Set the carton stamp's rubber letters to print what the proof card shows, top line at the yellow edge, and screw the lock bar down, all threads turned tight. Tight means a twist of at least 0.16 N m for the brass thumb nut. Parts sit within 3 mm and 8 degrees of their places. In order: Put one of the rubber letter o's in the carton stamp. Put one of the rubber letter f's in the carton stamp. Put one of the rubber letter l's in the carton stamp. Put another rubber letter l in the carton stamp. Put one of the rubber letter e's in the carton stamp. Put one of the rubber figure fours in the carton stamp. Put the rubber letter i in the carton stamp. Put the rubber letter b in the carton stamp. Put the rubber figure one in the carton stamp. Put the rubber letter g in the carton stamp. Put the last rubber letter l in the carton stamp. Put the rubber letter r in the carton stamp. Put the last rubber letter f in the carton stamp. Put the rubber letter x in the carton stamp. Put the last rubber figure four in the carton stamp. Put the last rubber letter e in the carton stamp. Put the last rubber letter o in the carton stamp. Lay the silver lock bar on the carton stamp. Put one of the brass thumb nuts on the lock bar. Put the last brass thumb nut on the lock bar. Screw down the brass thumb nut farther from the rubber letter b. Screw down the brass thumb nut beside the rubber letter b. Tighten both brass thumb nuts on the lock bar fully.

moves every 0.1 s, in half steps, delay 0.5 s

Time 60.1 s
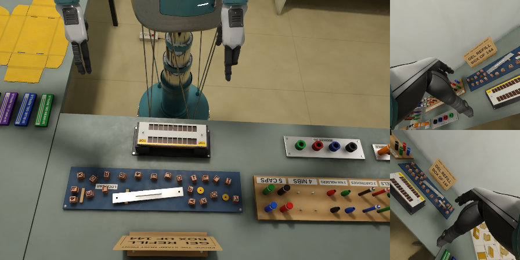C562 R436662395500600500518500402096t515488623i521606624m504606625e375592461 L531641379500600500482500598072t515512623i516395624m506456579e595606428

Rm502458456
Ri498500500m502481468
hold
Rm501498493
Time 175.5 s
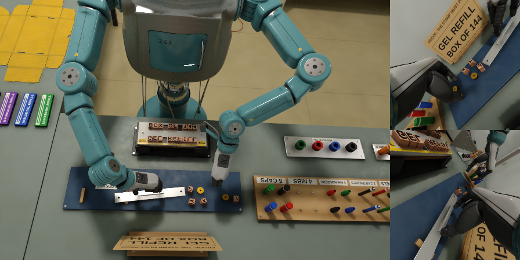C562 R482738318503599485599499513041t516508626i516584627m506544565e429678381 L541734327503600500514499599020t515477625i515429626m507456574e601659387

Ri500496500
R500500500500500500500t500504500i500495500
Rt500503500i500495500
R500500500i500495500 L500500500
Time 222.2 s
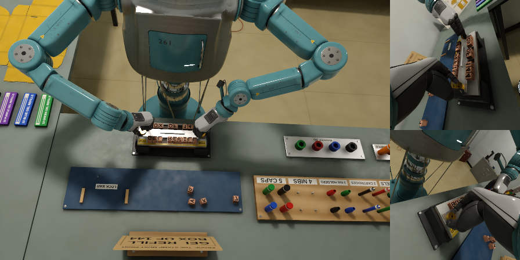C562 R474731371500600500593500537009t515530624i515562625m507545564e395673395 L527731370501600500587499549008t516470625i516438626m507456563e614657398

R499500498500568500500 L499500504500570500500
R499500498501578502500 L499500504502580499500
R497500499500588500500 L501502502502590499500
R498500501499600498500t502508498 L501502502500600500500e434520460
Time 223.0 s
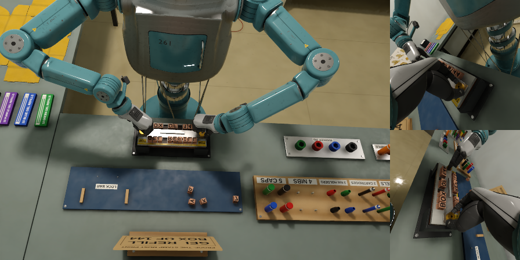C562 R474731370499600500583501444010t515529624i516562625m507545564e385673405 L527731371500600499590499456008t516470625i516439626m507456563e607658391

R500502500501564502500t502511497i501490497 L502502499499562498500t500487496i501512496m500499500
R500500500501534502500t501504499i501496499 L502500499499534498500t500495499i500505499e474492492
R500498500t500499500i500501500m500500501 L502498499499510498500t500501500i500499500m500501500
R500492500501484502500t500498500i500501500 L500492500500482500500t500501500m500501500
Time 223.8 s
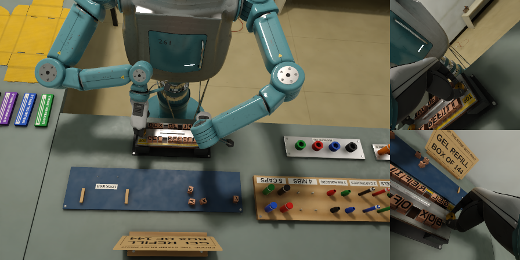C562 R474731370501600500484500401010t514529624i515562625m507545563e405693399 L528731371500600500497500400009t516471625i515438626m507455563e581661379

R502496499502390499500m500499503 L500494500501390502500m500500508e587490545
R502500499502396499500t501499500m500500506 L500498500501396502500
R501498497501402497500m499500506e482444498 L498498501499404503500m499500505e564478543
R500500500501412497500m500500503 L498500501501412502500i499500500m499500502
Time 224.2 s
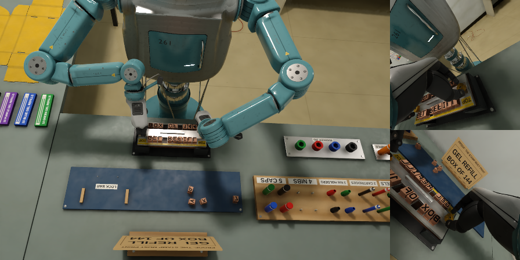C562 R474729370499600500519500402013t515527624i515565625m507545564e398689400 L527729371500600499533499406012t516473625i516436626m507456563e587660381

R497500499499424498500m500500502 L498500501501422502500m500500502e527460522
R501502502500432500500m500500502 L500500500500430500500m500500502
R500500500500434500500 L501498497500434500500e510462511
R501498502502432499500m500500502 L502496493501436502500e519504517
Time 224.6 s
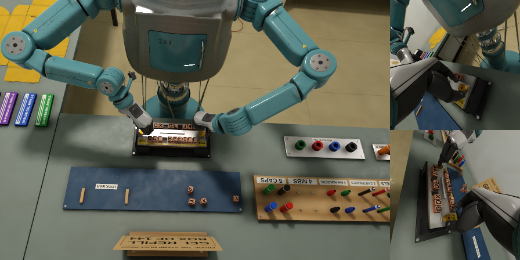C562 R474728371499600500582501443015t515526624i516568625m507544569e386676406 L527728371501600499589499455016t515475625i516432626m507457571e604657389

R501500502500430500500m500500502 L502500493501432502500e527546522
R501500502500424500500 L501502496500426500500e528576524
R498500501500420500500 L499500498498420501500e513588519
R497502499500410500500 L502502499498408501500
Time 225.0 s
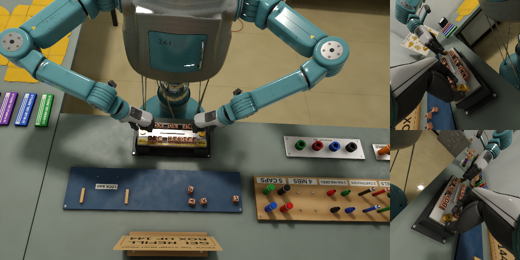C562 R474728371500600499600500494016t515525624i516568625m506544572e386670402 L527728371501600499600499509017t515475625i515432626m506457574e611649394

R499504498501398502500 L501504502498396501500
R500510500499392503500e588498449 L500508500498390501500
R500514500498392501500t500501500i500498500e584488457 L500512500498390501500t500496499i500504499
R498514501500410500500t500504500i500495500e571488468 L500516500498410501500t500493500i500507500
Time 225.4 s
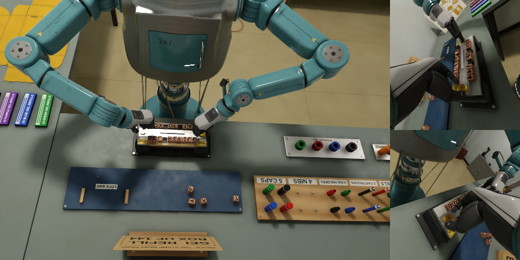C562 R474728371500600500589500545016t515525624i516568625m506543574e393671396 L527728370501600500583499556017t515475625i515432626m506457574e615656398

R500514500501436502500 L498516501497434499500
R500510500499464503500t500504500i500495500 L500510500499462498500t500495500i501506500
R500504500498486501500t500498500i500495500 Lt500498499
Rt499500500i500498499 Lt501492497i501509497m500500499
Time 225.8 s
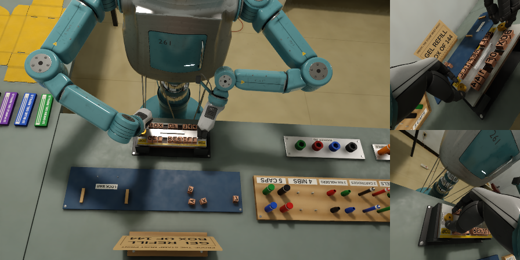C562 R474729371500600500536500593016t515525624i516568625m506543574e409672386 L528729370500600500523500597016t515475625i515432626m506457574e609671395

Rt500506499i501494498m500500499 Lt502486496i502513496m500500497
Rt501512497i502489496m500500497 Lt502484495i502516494
Rt501514496i502486495 Li502515495m500500497
Rm500500497 L500502500500502500500m500500497
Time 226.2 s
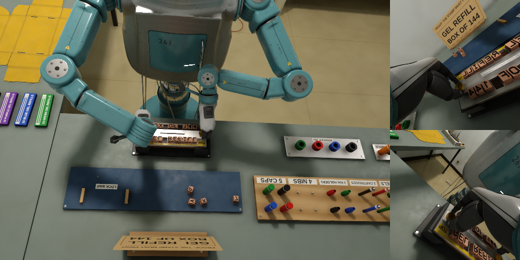C562 R474732371500600500496500600010t516528624i516564626m506544574e420671381 L528731370500600499482501598010t515471625i515437626m506457574e597680390

R500500500500518500500i502486496m500500497 L500500500500518500500t502485496m500500497
R500500500500542500500m500500497 L500500500500542500500m500500497e538474512
R500498500500574500500m500500497 L498500501500574500500
R502498499500600500500m500500497e423502534 L497498499502600499500m500500497
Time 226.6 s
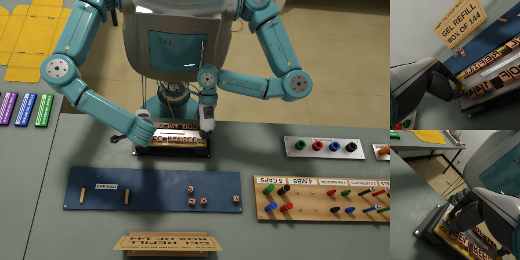C562 R474732371500600500496500600009t516529624i516562625m506544573e420671381 L528731370500600499482501598008t515470624i515438626m506457572e596680390

R502498499499612498500 L497498499502612499500
R502498499499612498500m500500497 L499498498500612500500e555436533
R500498500499600498500 L497498499501600502500m500500497
R500498500501582497500t503513497m500500497e442490540 L497498499501584502500e504434494
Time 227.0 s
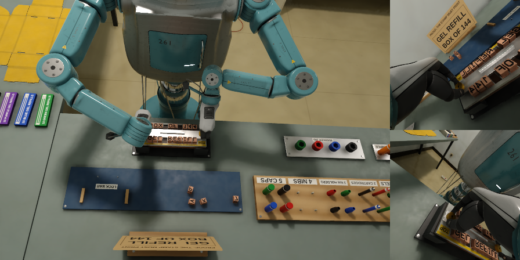C562 R474732371500600500517501599008t514529624i516561625m507544569e417671382 L528731370500600499503501600008t516470624i515438626m506456568e600678391

R502498499501572497500 L497498499501572502500
R502498499500568500500 L497498499500568500500m500499499
R500498500500566500500m500501499 L498498501500566500500e481474482
R501498497499564498500 L497500503500566500500e488520490
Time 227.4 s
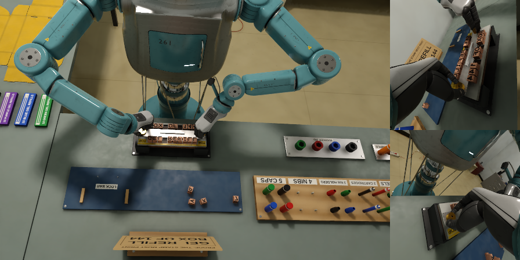C562 R474732371499600499582501558008t514529624i516561625m507544566e400672391 L528731370501600500573499569008t517470624i515438626m506456566e614666399

R501498497499568498500e479504525 L498500507500568500500e490558495
R499498498500576500500 L498500507501578502500e482570492
R499498496500584500500t503515496i501488496 L499500504503586501500t499485495
R497498497500592500500 L501502502502592499500
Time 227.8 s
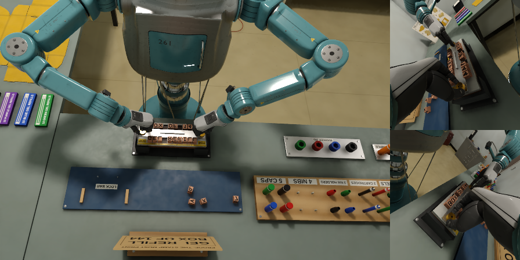C562 R474731371499600500600501509009t514529624i516561625m507544564e390670399 L527731370501600500597499523008t517470624i515438626m507456563e613654396

R497498499500602500500 L501502502499602498500
R497500499499610498500 L503502501500610500500
R498500501497616499500 L503502501500614500500e411500454
R498500501497610499500 L503502501499608498500
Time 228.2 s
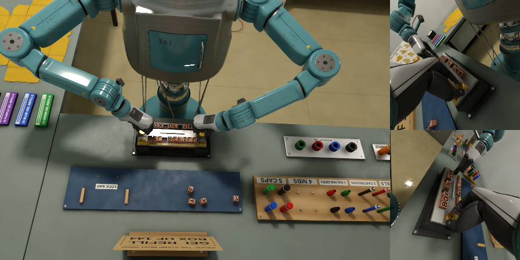C562 R474731370499600500591501459009t515529624i516561625m507545563e385670404 L527731371500600499596500471009t517470624i515439626m507455563e610662394

R498500501498588501500 L502500499499586498500e430486472
R500500500501560502500t501508498i501492498 L502500499499558498500t500491498i502509497
R500500500501530502500t500501500i500499500 L502500499499528498500t500499500i500502500
R500496500501502502500t500499500i500501500 L500496500500502500500t500501500i500499500
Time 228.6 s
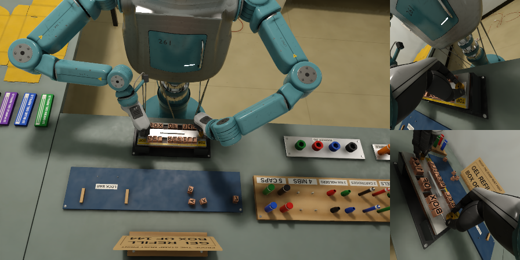C562 R474732370500600501539500408009t515530624i515561625m507545563e389680404 L527731371500600500551500414008t516470624i515438626m507455563e596667386

R500490500500476500500t500499500i500501500 L500490500500476500500t500501500
R502484499500450500500t500498500i500502500e452462509 L500486500500450500500t500502500i500498500e540490511
R500484500500422500500t500498500i500502500e429444521 L500484500498422501500t500503500i500498500e563488522
R500488500501402502500t500497500i500505500m500500502e421436535 L500488500498402501500t500503500i500495500m500500502e582492532
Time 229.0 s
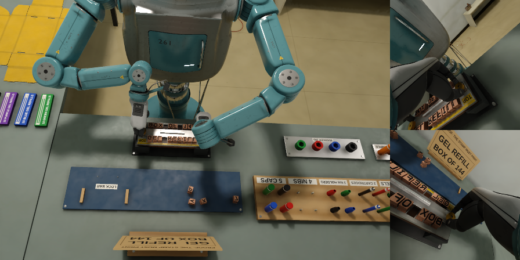C562 R474732371500600500484500401009t515529624i515562626m507545563e404691398 L527731371500600500498500400009t515470624i515438626m507455563e582665380

R502492499500392500500t500499500m500500504e428436537 L498494501501392502500m500503504e588496543
R502496499502392499500m500499504 L498498501501394502500m500501507
R502500499502398499500m500500506 L500500500501400502500m500500506
R501500497501406497500m500500504e488450496 L500498500501406502500m500499505e563484543
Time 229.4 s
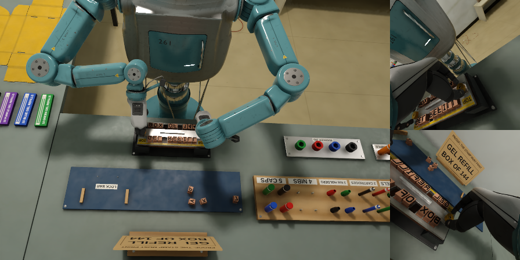C562 R474729370500600500508500400012t515527625i515564626m507545563e400688398 L527729371500600499522499402012t515472624i515436626m507455563e585664381

R500500500501414497500 L498498501501414502500m500500505
R500498500499418498500m499500502 L498498501501418502500m500500502
R501500502500420500500m499500502 L500500500501420502500m500500502
R501500502500422500500 L501498496501422502500e523504523
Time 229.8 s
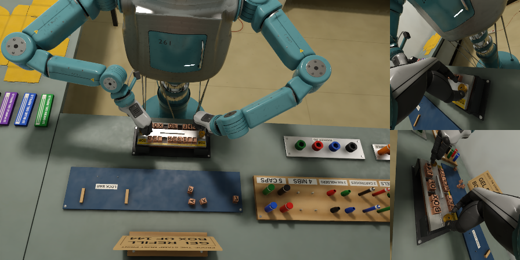C562 R474728370499600500574501433016t515525624i515568626m507544567e386676405 L527728371501600499583499444015t515474624i515432626m507457568e602663388

R501500502502420499500m500500502 L500498494500422500500e518532521
R499502503502414499500 L501502497500416500500e511566524
R499502503500408500500m500500502 L501502497500408500500
R501502502500400500500 L504502499498398501500
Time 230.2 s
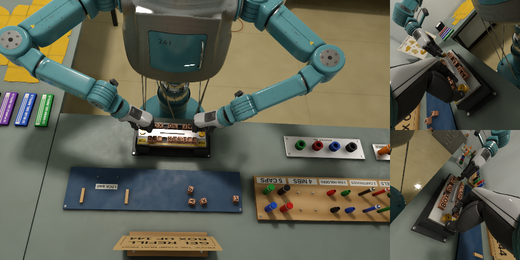C562 R474728370500600499599500489016t515526624i515569626m506544571e386668402 L527728371501600499600499503016t515475624i515431626m507457573e613659396

R500504500500394500500m500499501 L500504500496392501500
R499510498498392501500e587498452 L500510500498390501500
R499514498499396503500t500503500i500496500e582486457 L500514500498396501500t500497500i500504499e418556455
R499514498499418503500t500505500i500494500e568488469 L500514500498416501500t500495500i500507499e425542463
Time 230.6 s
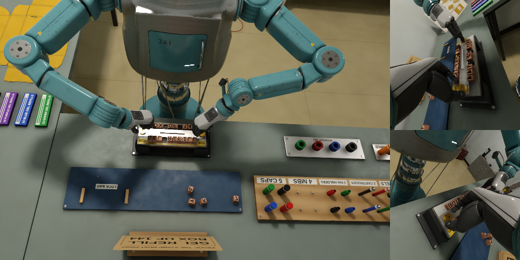C562 R474728371500600500588500547016t515526625i515569626m506544573e394669395 L527728371501600501582499558016t515475624i515431626m507457574e616665401

R500512500500442500500t500505500i500494500e545494484 L500514500499442498500i500506500
R498508501500470500500t500505500i500493500 L500508500501470497500t500496500i500504500
Rt500502499i500495499 Lt500499500i500501500
Rt500508498i501491497m500500498 L500504500499498498500t501493498i501507498m500500499
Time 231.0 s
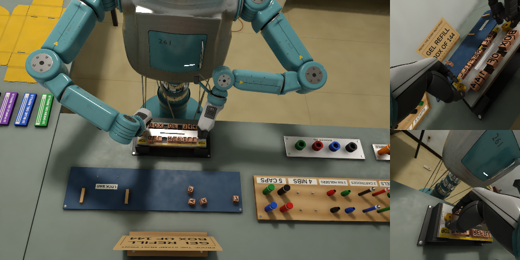C562 R474730371501600500532500595015t515526625i515569626m506543574e410671385 L527729371500600500519500598016t515474624i515431626m507457574e608678397

R500502500498500501500t501513496i503486495m500500497 Lt502488497i502512496m500500497
Rt501515496i503485495m500500497 Lt502486496i502514495
Rt501516495i502485495m500500497 Lt502486496i502514495m500500497
R499500498500504500500m500500497 L500502500500504500500i502514496m500500497
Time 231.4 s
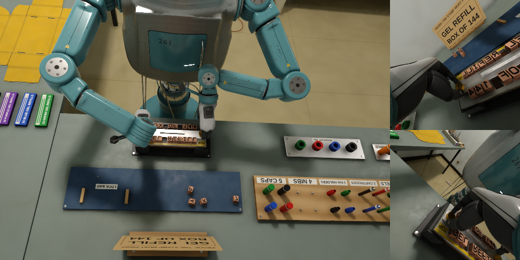C562 R474731371501600500496500600010t515529625i515564627m506543574e420669381 L528731371500600500483500598010t515471625i515436626m507457574e597685392

R499500498500522500500i502485495m500500497 L500500500500522500500m500500497
R500500500500548500500t502514496m500500497 L500500500500548500500m500500497
R500500500500578500500 L499500498502580499500
R502500499500602500500m500500497e419504536 L499500498502604499500m500500497e582442538
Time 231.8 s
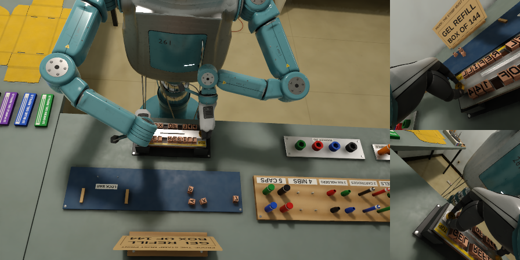C562 R474732371500600500496500600008t515530624i516562626m506543571e420669381 L528731371500600499482501598008t515470624i516437625m507457571e596685392

R502500499499612498500 L499498498500612500500
R502500499499610498500m500500497 L497500499501610502500t500486496m500500497
R502498499501598497500e429492549 L497500497501598502500e526434508
R502498499501584497500 L497498499501584502500
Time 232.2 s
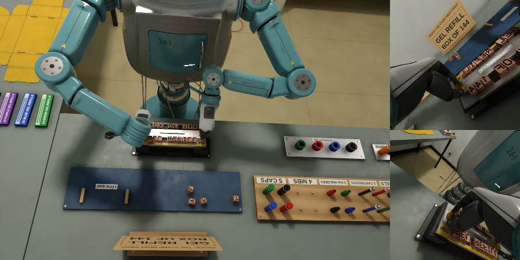C562 R474732371500600500520501598007t514531624i516562626m506543568e416670382 L528731371500600499506501600008t516469624i515437625m507457568e601683394

R502498499500578500500t503515496m500501499 L497498499500578500500m500499499
R502498499500576500500 L498500501500576500500
R503498497499574498500 L497500503500574500500
R501498497499574498500 L497502503500574500500e479522482
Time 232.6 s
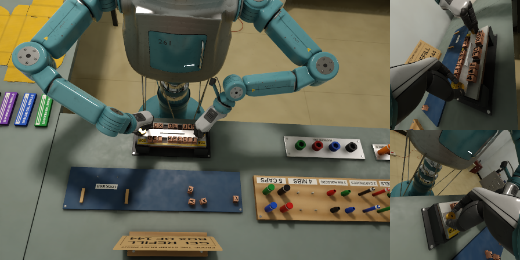C562 R474732371499600499583501555008t514530624i516562625m506544564e399671391 L527731370501600500575499566008t516470624i515438625m507456565e615671401

R501498497500578500500 L498502505501580502500
R501498496502584499500t504516495i502487496 L499502504503586501500
R499498496499590498500 L501502504502590499500
R497500499499598498500 L501502504501598497500
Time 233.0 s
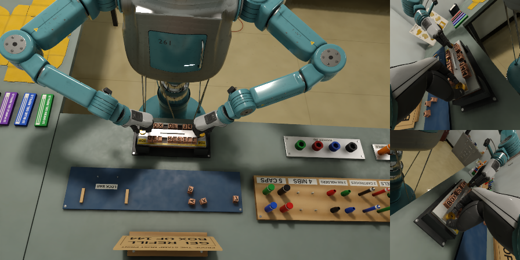C562 R474731371499600500600501502008t514529624i516561625m506544563e389668399 L527731370501600499599499516008t516470624i515438625m507456563e615660398

R498500501500606500500 L501504502499606498500
R499500498498614501500 L501504502500614500500
R500500500498614501500 L503502501502614499500e408498459
R498500501498596501500 L503502501501594497500
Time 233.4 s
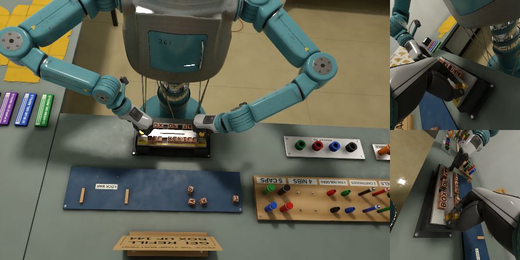C562 R474731370499600500585501448009t514529624i516561625m506544563e385669403 L527731371500600499592500460008t516470624i515438625m507456563e609664393

R498502501501568502500t504512497i501489497 L500504500499568496500t499489497i502510497e443484478
R500500500501538502500t501504499i500496499 L500502500499536498500t500497499i501503499
R500498500501510502500t500499500i500501500 L500500500499510498500t500501500i500499500
R500492500501480502500t500498500i500501500 L500494500500478500500t500502500
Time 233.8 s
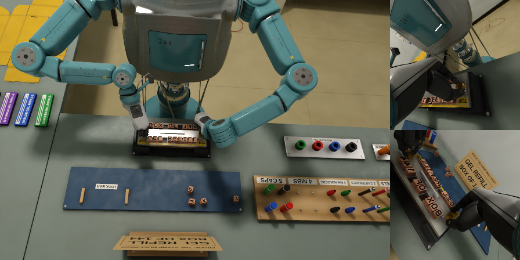C562 R474732370500600500525500403008t514530624i516562626m506544563e392681402 L527731371499600499537500407008t516470624i515438625m507456563e593668384

R500486500501452502500t500498500i500502500 L501486502500452500500t500502500i500499500
R499484498501420502500t500498500i500502500e428442524 L501484502500420500500t500502500i500498500e566492523
R499486498501396502500t500497500i500505500m500500501e417430536 L500488500500396500500t500503500i500496500m500500502e585490535
R499490498500390500500i500504500m500500502e427432539 L499492498500390500500t499502500m500500506e590492544
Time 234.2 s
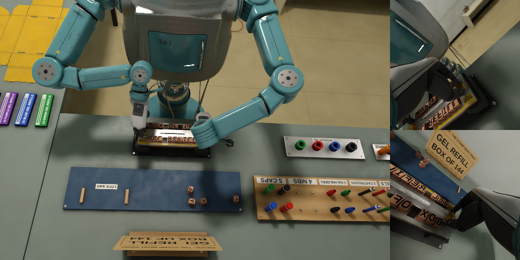C562 R474731371501600500484500401009t514529624i516563626m506544563e404690397 L527731371500600500497500400009t517470624i516437625m507456563e581665380

R502496499502392499500t501499500m500498507e449434525 L500496500500392500500m499502507e585494548
R502500499502400499500m500498508 L500498500499400503500m499501507
R500500500501410497500m500499507 L498498501499410503500m499500505
R500500500501416497500i499499499m500501504 L498500501501416502500m500500502e546474534
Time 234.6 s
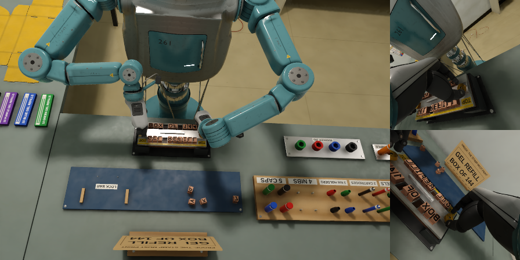C562 R474729370499600500526500403013t514527624i516565626m506544563e396684399 L527729371500600499539499408013t517473624i516435625m507456563e589665382

R500498500499420498500m500500502 L497500499501420502500m500500502
R501500502500424500500m500501502 L499498496500424500500m500500502
R501502504500424500500 L499498498501426502500
R501502502500422500500 L499498498501424502500e522532524
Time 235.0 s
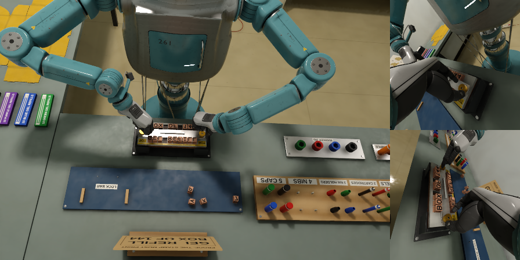C562 R474728370499600500585501447015t515525624i516569626m506542570e385670404 L527728371501600499592499460015t516474624i516432625m506457571e606663391

R499500503500418500500 L501500497501420502500e517570528
R498500501501414502500 L505502496500412500500
R500502500501404502500 L505500496498404501500
R500504500500396500500e579504448 L500502500498396501500
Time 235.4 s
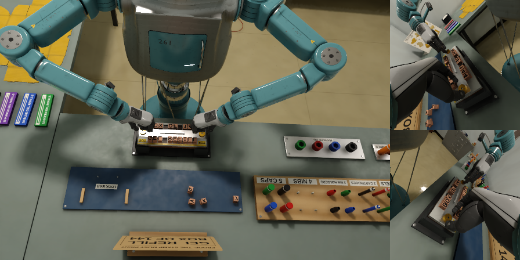C562 R474728371500600500600500501015t515525624i515568625m507543573e387666401 L527728370501600499599499515015t516474624i516432625m506457574e614658397

R500510500500390500500 L500510500498388501500
R497514499501390502500t500503500i500498500 L500516500498388501500t499497500i499503500
R498516501501408502500t500505500i500496500e575498471 L500516500498408501500t499495500i499505500
R498514501498436501500 L500514500499434498500i500505500
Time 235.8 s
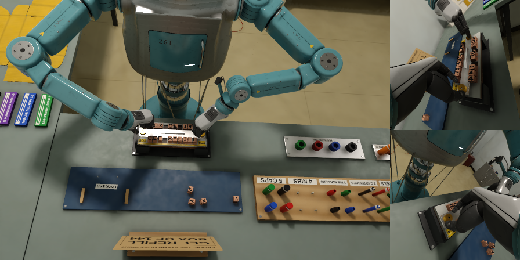C562 R474728371500600500582500558015t515525624i515568625m507544574e396668393 L527728371501600500573499568015t516474624i516432625m506457574e616667401

R500508500498466501500t500504500i500496500 L500510500499466498500t500496500i500506500
R500504500t500499500i501496500 Lt501500500i500502500
Rt500501500i501500500 Lt502494498i501506498m500500499
R500502500t500506499i501495499m500500499 Lt502488496i502511496m500500497
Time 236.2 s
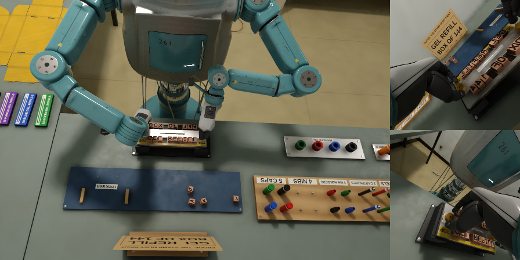C562 R474730371500600500517499598014t515527624i515567625m507544574e413670383 L527730371499600500504500600013t515473624i515433626m506457574e605681395

Rt500512497i501491497m500500497 Lt502484495i502514495
Lt501490497i501509497m500500497
R500500500500506500500t500511497i501490497m500500497 L500500500502504499500t501494499i500505499m500500497
R500500500500524500500m500500497 L500500500502524499500i501505499m500500497
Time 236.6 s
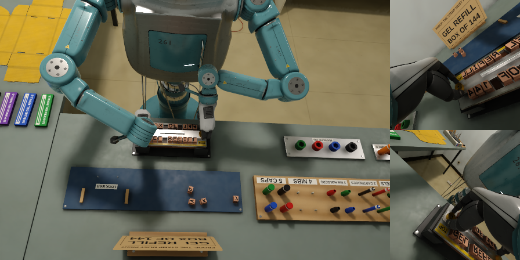C562 R474731371500600500496500600011t515528625i515564626m507544574e420669381 L527731370499600499482501598011t514472625i515437626m506457574e597686393

R500500500500550500500t501511497m500500497 L500500500500550500500m500500497e545470513
R500500500500582500500t501509498i501492498m500500497e439504524 L500500500500582500500m500500497
R502500499500604500500t502506499i501494499m500500497 L499500498500604500500t500492498i501507498m500500497
R502500499499610498500m500500497 L499498498500612500500t500491498i501509498m500500497
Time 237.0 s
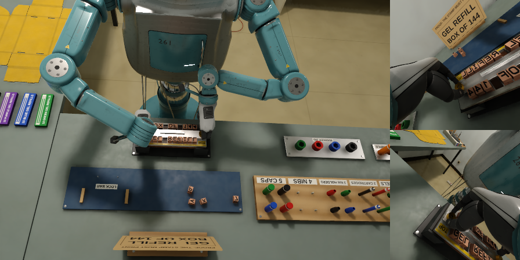C562 R474732371500600500496500600009t516530624i516563625m507544572e420669381 L527731370500600499483501599009t515470624i515438625m506457571e597686393

R503500501499608498500t502509498i501492498m500500497e416496550 L499498498500610500500t500489497i502511497m500500497e549436523
R500498500499596498500t503511497i501491497m500500497 L497498497501598502500t500488496i502512496e525432504
R502498499501584497500t503513496i501490497 L497498497501584502500t500486496i502513495m500499498
R502498499501578497500t503514496i501489497m500501498 L497498499501578502500
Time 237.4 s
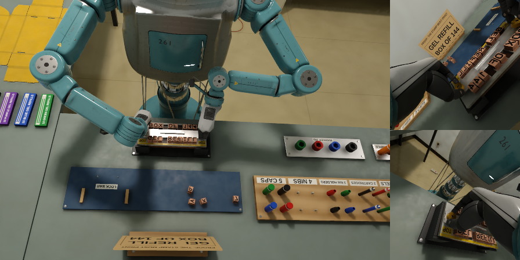C562 R474732371499600500540500592008t514530624i515563625m507544568e413670384 L527731370501600500526500596009t516471624i516437625m506456567e605680396

R502498499500576500500t503515495i502488496 L498498501500576500500i502512496m500499499
R501498497500576500500 L498498501500574500500
R503498497500576500500i502488496 L497498503500576500500e479522482
R501498497500580500500 L497500503501580502500
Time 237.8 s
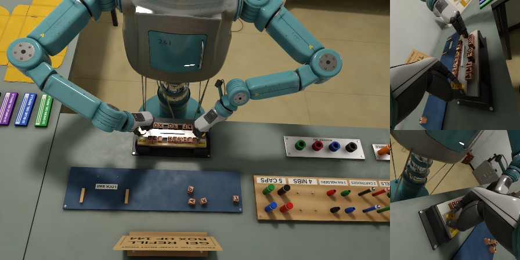C562 R474732371499600499591501541008t515530624i516562625m507544564e396669393 L527731370501600500585499553008t516470624i516438625m506456564e616667401

R501498497499584498500 L499500504503586501500
R499498498499590498500 L501500502502590499500
R499498498499598498500 L501502502499598498500
R499498498500606500500 L501502502500608500500
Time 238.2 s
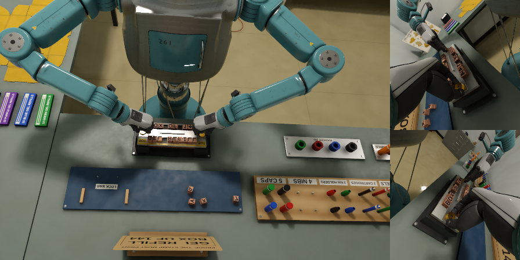C562 R474732370499600500599501487008t515530624i516562625m507545563e388668400 L527731370501600499600499502009t516470624i516438625m506455563e613660397

R498500501498614501500 L501502502502614499500e408504452
R498500501498612501500 L501502502501612497500
R500500500498592501500 L501500502499592498500e424488468
R500500500499566503500t503511498i501492498 L501500502499564498500t499490497i501509497
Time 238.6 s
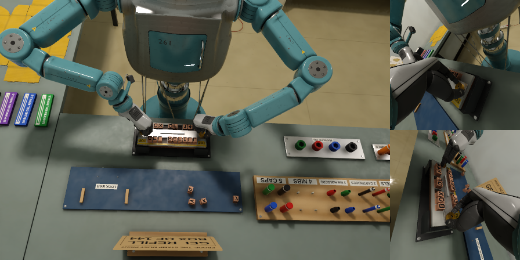C562 R474732370500600500574501432008t515530624i516562625m507545563e385671404 L527731371500600499582500443009t516470624i516439625m506455563e605666391

R500498500501536502500t501503499i500498499 L501500502499534498500t499497499i500502499
R500496500501508502500t500499500i500501500 L500498500499508498500t500501500i500499500
R498492501501478502500t500498500i500501500 L498492501499478498500i500499500e511490502
R498486501501450502500t500498500i500501500 L501486502499450498500t499502500i500498500
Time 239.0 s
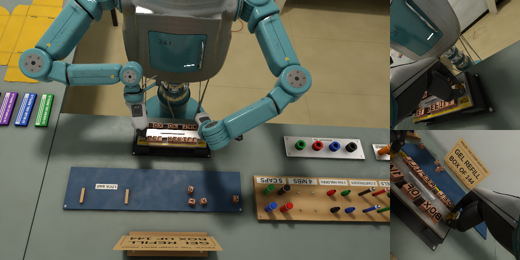C562 R474732370501600500505500400008t515530624i516562625m507545563e396684399 L527731371499600500518500402009t517470624i516439625m506455563e588668382

R499484498501418502500t500498500i500502500 L501484502499418498500t500503500i500498500
R501486497501396502500t500498500i500503500m500499503e419434536 L500488500500396500500t499503500i500496500m500502503e585498535
R499492498501390502500t501498500i500503500m500499506e428432537 L500492500501390502500m500503505e588494543
R499496498502392499500e451432524 L500498500501394502500i500497500m500502508e583492547
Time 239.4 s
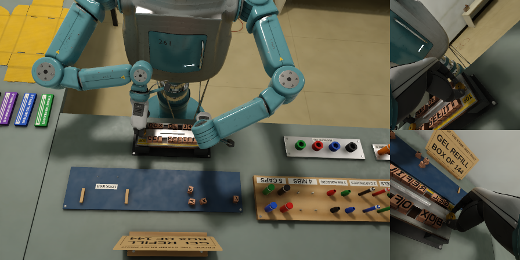C562 R474731370501600499487500401011t514529624i515564625m507545563e404690396 L527731371499600500500500400011t517472624i515437625m506455563e582666380

R502500499502402499500m499500506 L500500500501402502500m500500506
R502500499501412497500m500500502 L500498500501412502500t499500500m500498504
R500500500501416497500m500500502 L498498501500416500500m500499504e546474534
R500500500500420500500i500501500m500500502 L497498499500420500500m500500502
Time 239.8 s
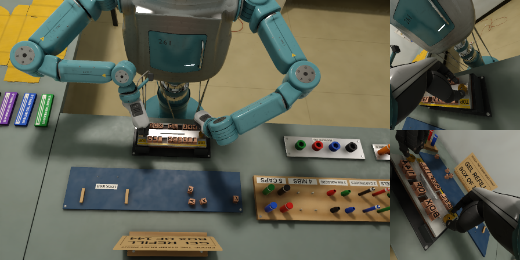C562 R474728370499600500546500411013t514527624i516566625m507544564e391680401 L527728371500600499558499419014t516474624i516434625m506456564e594665384

R501500502500422500500 L499498496501422502500m500500502e524468519
R501502504500422500500m500500502 L499500498501424502500e523500522
R499500503500420500500m500500502 L500500500501422502500e520542527
R499500503500418500500m500500502 L501500497500418500500e514572527
